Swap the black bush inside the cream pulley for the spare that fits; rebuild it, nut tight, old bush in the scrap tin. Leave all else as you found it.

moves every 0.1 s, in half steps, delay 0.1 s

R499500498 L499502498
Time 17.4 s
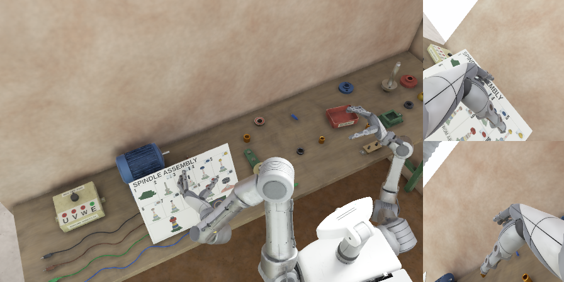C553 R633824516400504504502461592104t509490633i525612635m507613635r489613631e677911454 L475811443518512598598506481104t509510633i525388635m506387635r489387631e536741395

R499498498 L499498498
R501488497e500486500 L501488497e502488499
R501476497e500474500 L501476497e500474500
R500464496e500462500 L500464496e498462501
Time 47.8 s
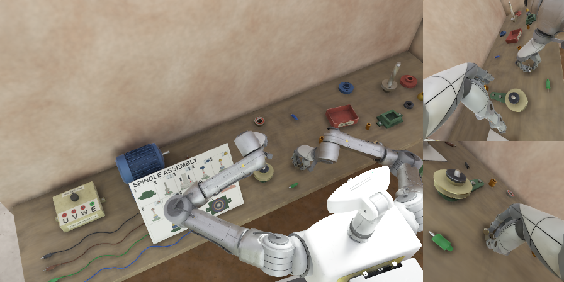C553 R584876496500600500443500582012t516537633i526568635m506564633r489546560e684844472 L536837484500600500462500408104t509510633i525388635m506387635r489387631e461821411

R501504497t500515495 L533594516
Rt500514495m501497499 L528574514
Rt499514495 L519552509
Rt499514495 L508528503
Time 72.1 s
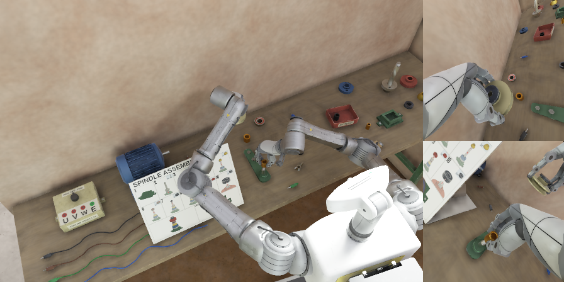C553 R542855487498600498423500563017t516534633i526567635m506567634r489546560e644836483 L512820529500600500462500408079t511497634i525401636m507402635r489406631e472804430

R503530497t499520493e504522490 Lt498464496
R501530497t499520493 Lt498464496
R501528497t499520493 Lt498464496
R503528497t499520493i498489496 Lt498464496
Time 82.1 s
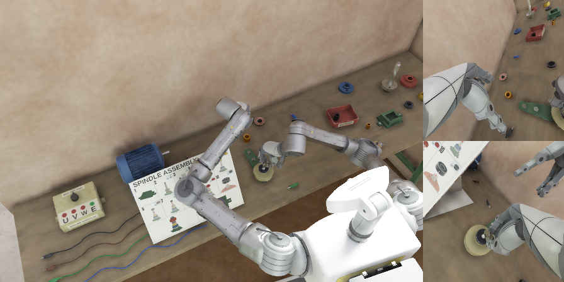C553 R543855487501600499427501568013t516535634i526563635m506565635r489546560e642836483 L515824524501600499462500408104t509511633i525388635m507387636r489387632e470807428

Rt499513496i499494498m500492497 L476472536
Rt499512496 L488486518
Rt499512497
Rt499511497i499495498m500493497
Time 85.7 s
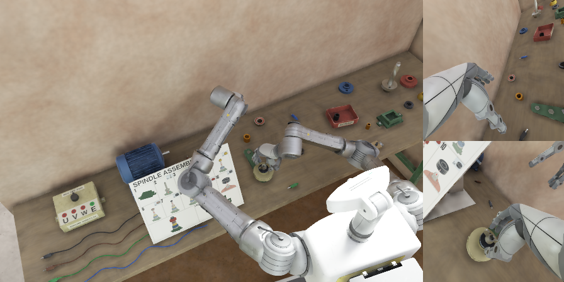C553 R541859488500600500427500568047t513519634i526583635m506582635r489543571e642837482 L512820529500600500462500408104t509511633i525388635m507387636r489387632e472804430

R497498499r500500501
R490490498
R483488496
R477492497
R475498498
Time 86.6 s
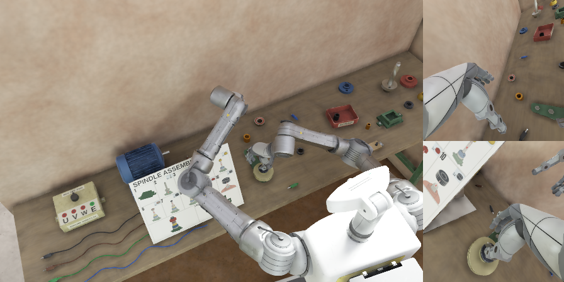C553 R533857488500600499427501568049t513517634i526583635m506582635r489543571e633834483 L512820529500600500462500408104t509511633i525388635m507387636r489387632e472804430

R489500524t501504500e490500498
R495502528
R505502533t501507500
R516502528t501506500
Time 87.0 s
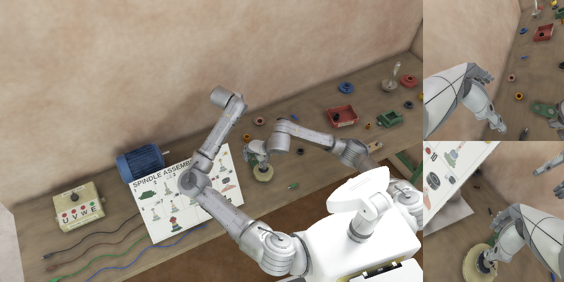C553 R530857493500600499427501568050t513516634i526583635m507582635r489543571e632833482 L512820529500600500462500408104t509511633i525388635m507387636r489387632e472804430

R525500522
R528502514500498500500
R531502506
R533502497t500498501
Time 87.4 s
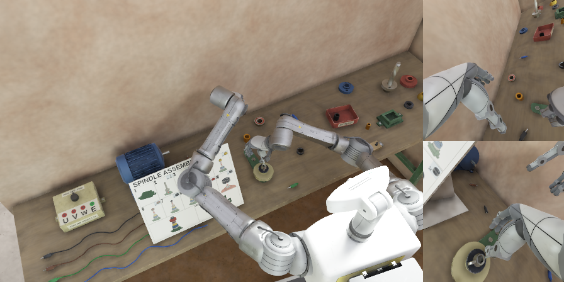C553 R534857497500600499426501568043t514524634i526583635m507582635r489543571e637833484 L512820529500600500462500408104t509511633i525388635m507387636r489387632e472804430

R532502489t499496501
R526502480t499494501e518514497
R519502472t499493500
R509502470t499492500
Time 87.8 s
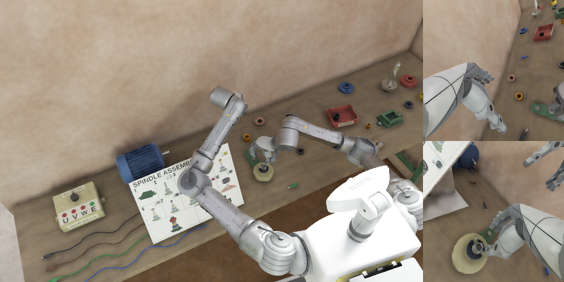C553 R539857495500600499426501568042t514524634i526583635m507582635r489543571e641835483 L512820529500600500462500408104t509511633i525388635m507387636r489387632e472804430

R500502470t499493500
R489502470t499494500
R481502476
R475500482
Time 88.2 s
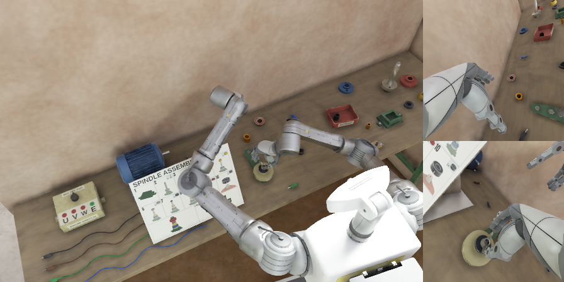C553 R539858489500600499426501567050t513516634i526583635m507582635r489543571e639835483 L512820529500600500462500408104t509511633i525388635m507387636r489387632e472804430

R472500490t500500501
R474502500t500502500
R475502508t501504500e476500495
R478502516t501506500
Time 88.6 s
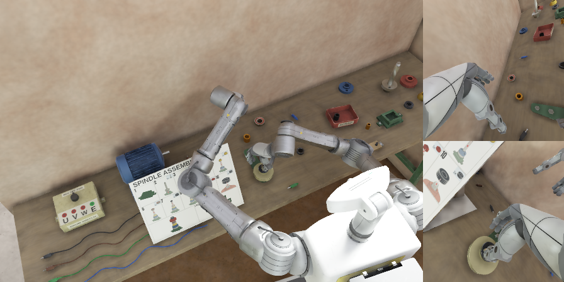C553 R533858488501600499426501567054t512512634i526583635m507582635r489543571e633835482 L512820529500600500462500408104t509511633i525388635m507387636r489387632e472804430

R486502523t501508500
R492500527t502509499
R503502532t502511499
R516502537t502513499
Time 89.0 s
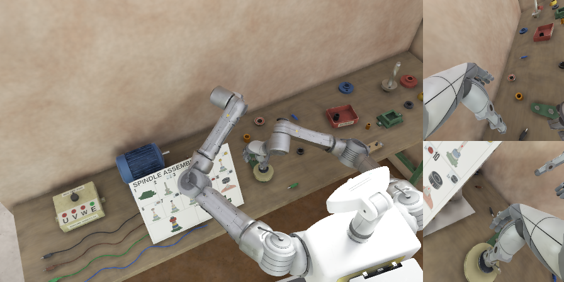C553 R530858492500600499427501568052t513514634i526583635m507582635r489543571e632833482 L511820528500600500462500408104t509511633i525388635m507387636r489387632e472804430

R524502527t502509499
R529500516t501505500
R531500506t500501500e529508501
R532502499t500498500e528512499
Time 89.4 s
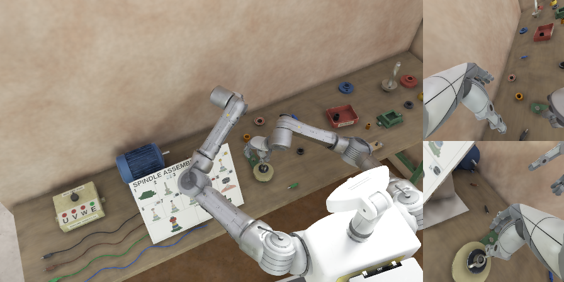C553 R534858497500600499426501568040t515527633i526583635m507582635r489543571e637834483 L512820529500600500462500408104t509511633i525388635m507387636r489387632e472804430

R531504491t499495501
R527502482t499493501
R520502474t498491501
R512502471t498491501
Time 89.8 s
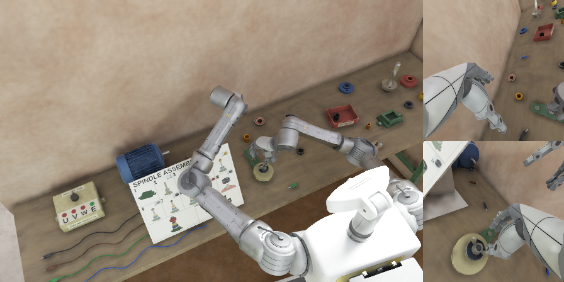C553 R539858495500600499426500568040t515526633i526583635m507582635r489543571e641835483 L512820529500600500462500408104t509511633i525388635m507387636r489387632e472804430

R502502469t498490501
R491502469t499492500
R483502475
R477500482e473504494
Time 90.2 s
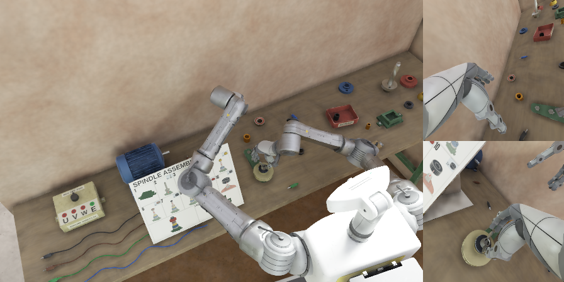C553 R539858489500600499426501567050t513516634i526583635m507582635r489543571e639835483 L512820529500600500462500408104t509511633i525388635m507387636r489387632e472804430

R473500488
R472502497t500502500
R473502507t501503500
R477500516t501505500
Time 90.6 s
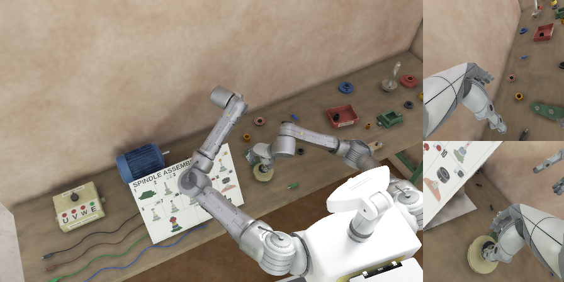C553 R533858488501600499426501567054t512513634i526583635m507582635r489543571e634835482 L512820529500600500462500408104t509511633i525388635m507387636r489387632e472804430

R483500522t501507500
R491502525t501508500
R502502530t502510500
R514502533t502511500
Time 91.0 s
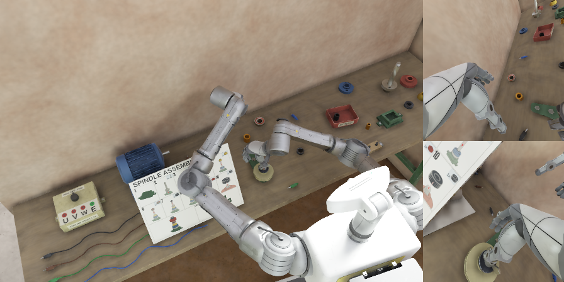C553 R530858492500600499426501568052t513514634i526583635m507582635r489543571e632833482 L512820528500600500462500408104t509511633i525388635m507387636r489387632e472804430

R523502527t501509500e520504502
R528502519e524508501
R532502508
R532502499t500498500
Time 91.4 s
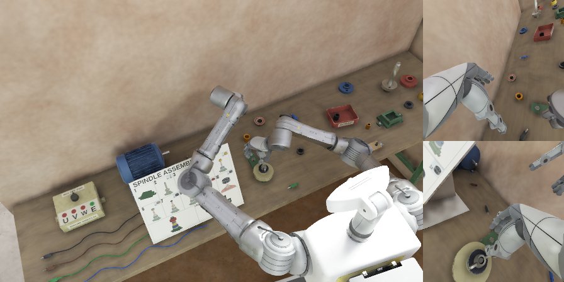C553 R534858497500600499426501568041t514526634i526583635m507582635r489543571e637834483 L512820529500600500462500408104t509511633i525388635m507387636r489387632e472804430

R531502491t499495500
R528502484t499493500
R520502476t499492500
R512502471t499491500
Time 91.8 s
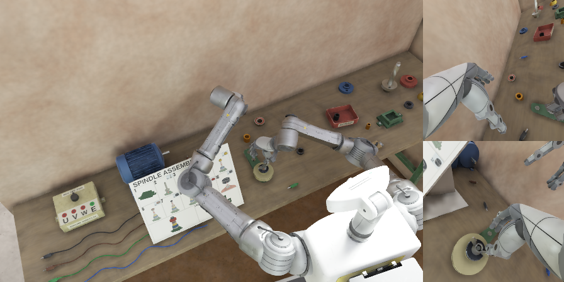C553 R539858495500600499426500568041t514525634i526583635m507582635r489543571e641835483 L512820529500600500462500408104t509511633i525388635m507387636r489387632e472804430

R502502469t499491500
R494502470e487508495
R486500473t499495500e480508493
R478500479
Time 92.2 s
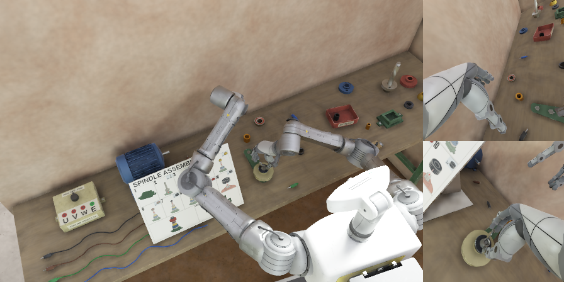C553 R539859490500600499426501567049t513517634i526583635m507582635r489543571e640837482 L512820529500600500462500408104t509511633i525388635m507387636r489387632e472804430

R472500486t500499501
R475500493t500501501
R486500497t500503500
Rt501505500
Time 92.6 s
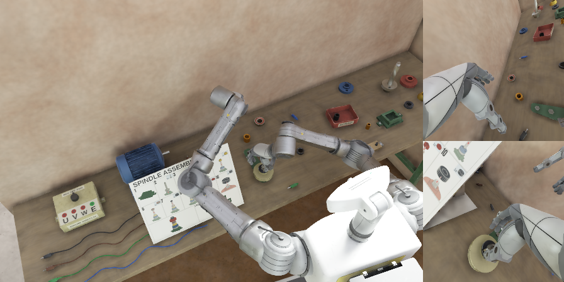C553 R534859487500600499426501567054t512513634i526583635m507582635r489543571e635836482 L512820529500600500462500408104t509511633i525388635m507387636r489387632e472804430

Rt501506500
Rt501507500
Rt501507500
Rt501507499
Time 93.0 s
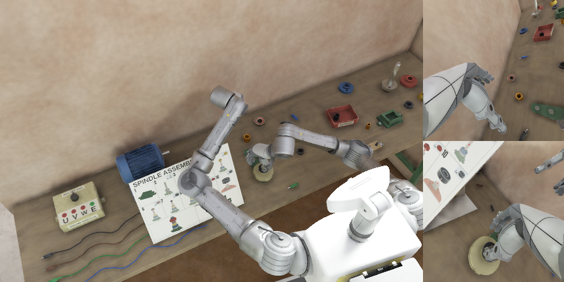C553 R534859487500600499426501567051t513516634i526583635m507582635r489543571e635836482 L512820529500600500462500408104t509511633i525388635m507387636r489387632e472804430

Rt501507499
hold
Rt501506499
Rt501506500
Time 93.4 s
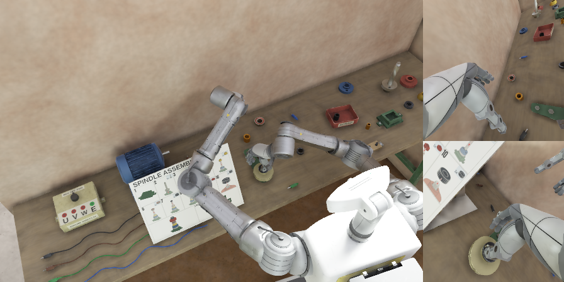C553 R534859487500600499426501567048t513518634i526583635m507582635r489543571e635836482 L512820529500600500462500408104t509511633i525388635m507387636r489387632e472804430

hold
hold
hold
R490502507t501504499
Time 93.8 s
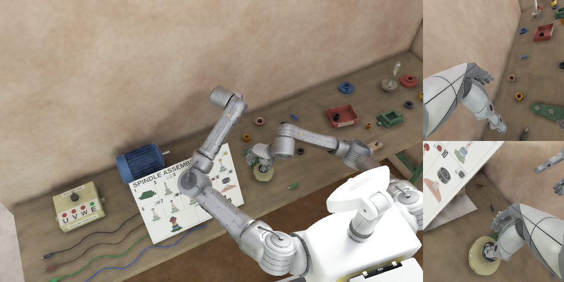C553 R534859487500600499426501567046t514520634i526583635m507582635r489543571e635836482 L512820529500600500462500408104t509511633i525388635m507387636r489387632e472804430

R481502512t501503499
R480502519
R487500525
R497500528
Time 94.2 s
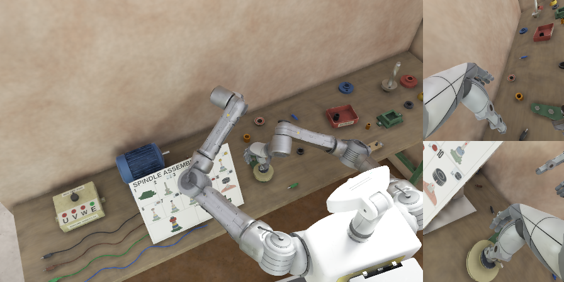C553 R531859490501600499426501567048t513518634i526583635m507582635r489543571e632834482 L512820529500600500462500408104t509511633i525388635m507387636r489387632e472804430

R505502528e510488509
R515502526e521478515
R524500520t500502500e527484512
R530500513t500500501e529494507
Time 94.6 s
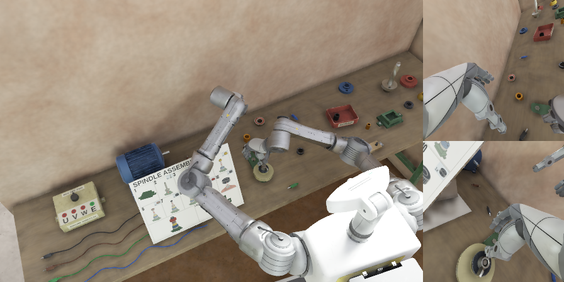C553 R532859496500600499426501568043t514523633i526583635m507582635r489543571e635831484 L512820529500600500462500408104t509511633i525388635m507387636r489387632e472804430

R532504504t500498501
R533502495t499496501
R529502487t499494500
R524502479t499493500
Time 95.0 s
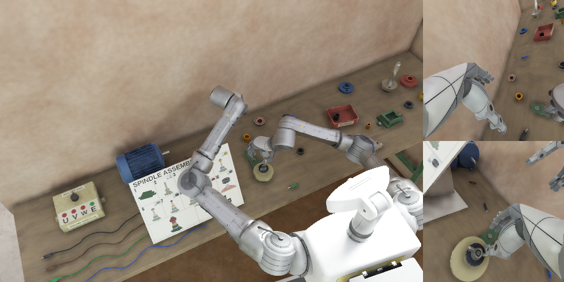C553 R537859497500600499426501568041t514525634i526583635m507582635r489543571e641831485 L512820529500600500462500408104t509511633i525388635m507387636r489387632e472804430

R516504471t499492500
R508504468t499492500
R500502470t499493500
R490500472
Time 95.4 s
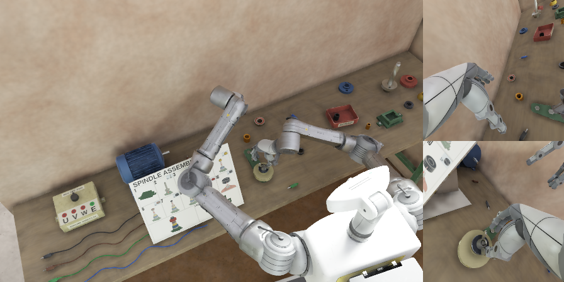C553 R540859492500600499426501567048t513519634i526583635m507582635r489543571e642832485 L512820529500600500462500408104t509511633i525388635m507387636r489387632e472804430

R481500476t499497501
R475500482e472504495
R473502492t500501500
R472502501t500503500
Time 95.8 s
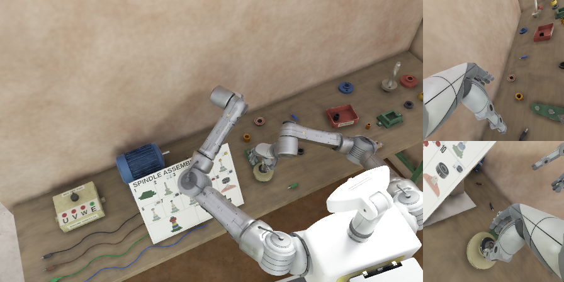C553 R536859488500600499426501567053t512513635i526583635m507582635r489543571e637832484 L512820529500600500462500408104t509511633i525388635m507387636r489387632e472804430

R473500509t501505500
R480500515t501506500
R487500516t501508500
R494500516t502510499
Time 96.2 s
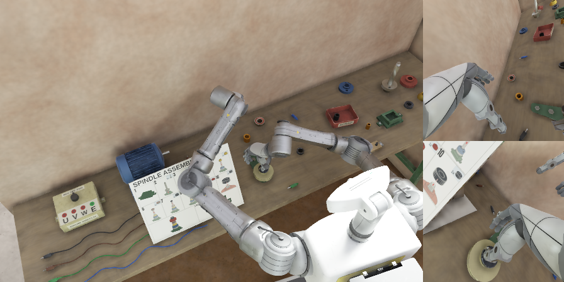C553 R531859490501600499426501567054t512512635i526583635m507582635r489543571e633831484 L512820529500600500462500408104t509511633i525388635m507387636r489387632e472804430

R496502517t502511499
R500502520t502514499
R504500520t503517499
R507500521t503520499
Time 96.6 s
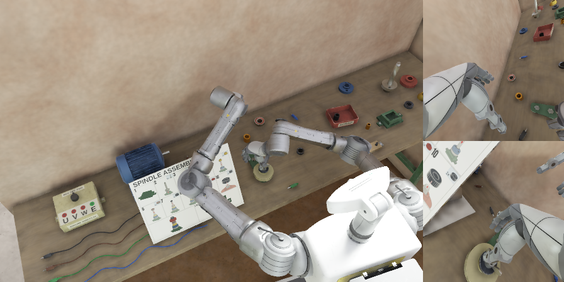C553 R529859491500600498427501568058t512509634i526583635m507582635r489543571e632830484 L512820528500600500462500408104t509511633i525388635m507387636r489387632e472804430

R509502522t504521498
R509502522t504523498
Rt504522497
Rt504522497
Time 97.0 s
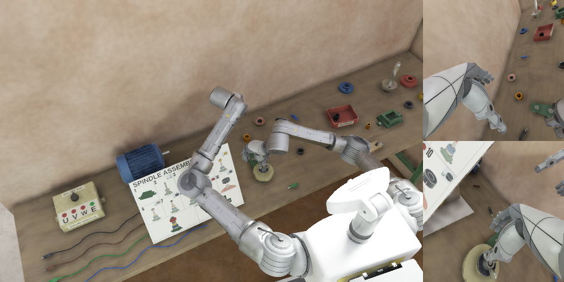C553 R529859492500600498427501569053t512513634i526583635m507582635r489543571e633830484 L511820528500600500462500408104t509511633i525388635m507387636r489387632e472804430

Rt504523497
Rt504523497
Rt504523497
Rt504524496
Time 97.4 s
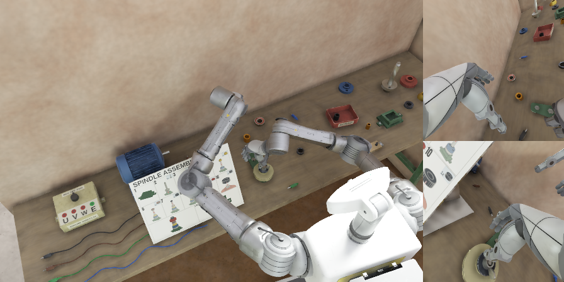C553 R530859492500600498427501569051t513515634i526583635m507582635r489543571e633830484 L512820528500600500462500408104t509511633i525388635m507387636r489387632e473804430

R508502514t504522497i500503500m500503500
R507502501t503518497i500506500m500507500e504506498
R506498489t502513498i500509500m500510500
R504480490t501506499i500511500m500511500
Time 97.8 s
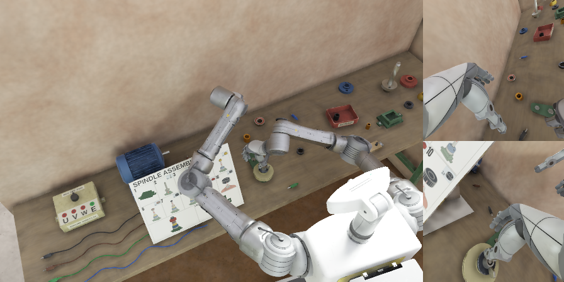C553 R530859491500600499427501569050t514521634i526587635m507587635r489543571e633831484 L512820529500600500462500408104t509511633i525388635m507387636r489387632e473804431

R506456493501498502500t499494501i500511500m500511500
R518440486493498509500t497484502i500511500m500510500
R535440474483498516500t496477501i500510500m500510500e536506504
R547460467474498522500t496477500i500508500m499509500
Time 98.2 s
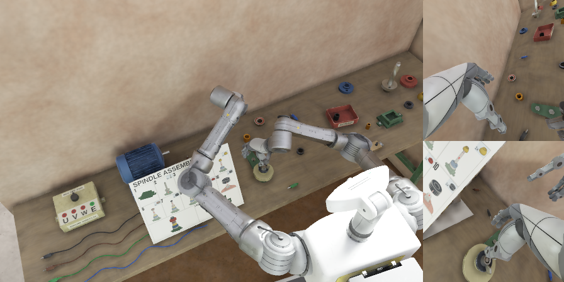C553 R532850489496600496426500568072t512513635i526602636m507601635r489543571e636829485 L512820529500600500462500408104t509511633i525388635m507387636r489387632e472804430

R550482464472500525500i500505500
R552496463472500527500m500503500
R552498463470500526500t500498499
R551498461470500526500e565566464
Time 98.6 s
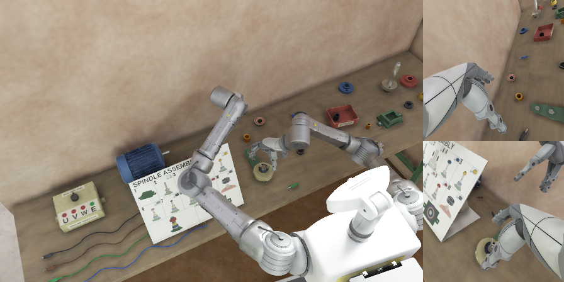C553 R542845481478595477426499568098t509494634i526608635m507609635r489543571e651840481 L512820529500600500462500408104t509511633i525388635m507387636r489387632e472804430

R551500461470500526500e562568456
R551500461471500528500e562566452
R551500461472500527500e560564446
R549502462472498525500
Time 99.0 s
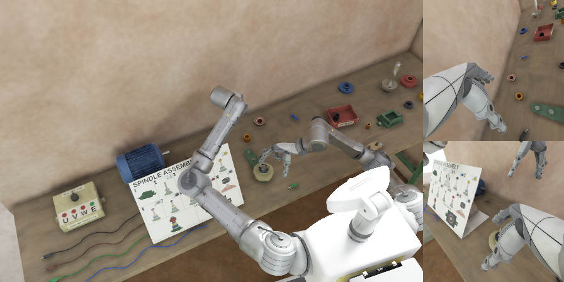C553 R551844472460582458427499568099t509494633i526608636m507609635r489543571e664854471 L512820529500600500462500408104t509511633i525388635m507387636r489387632e472804430

R544502462473498523500
R535502470479500518500
R524502479486500513500
R511502491492500508500
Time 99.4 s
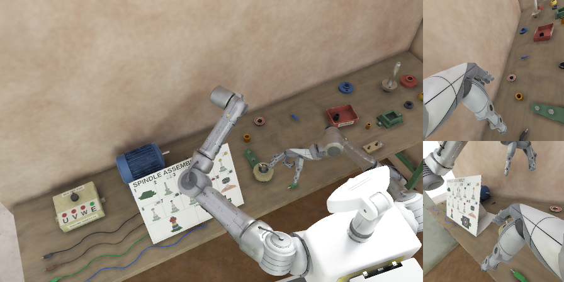C553 R559843465449567446427500568099t509494633i526608636m507609635r489543571e673863461 L512820529500600500462500408104t509511633i525388635m507387636r489387632e472804430

R505502496
hold
hold
hold
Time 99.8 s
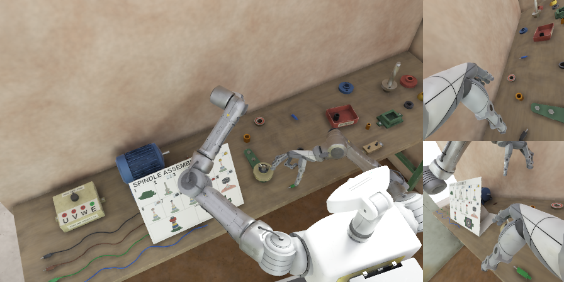C553 R560843464448564444427499568099t509494633i526608636m507609635r489543571e673863460 L512820529500600500462500408104t509511633i525388635m507387636r489387632e472804430

hold
hold
hold
hold
